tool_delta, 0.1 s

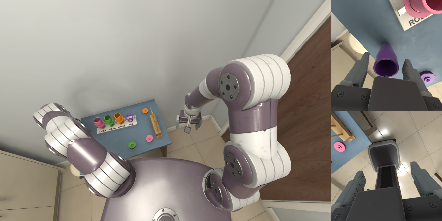R 116 623 319, 0 100 0, 100 0 -9, 94. L -574 820 370, 0 100 -1, 90 -1 -44, 68. Base. Camera 913, 0 83 56, 100 0 0

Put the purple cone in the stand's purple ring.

R500500500500500500500 L500500500500501500471 B500500500
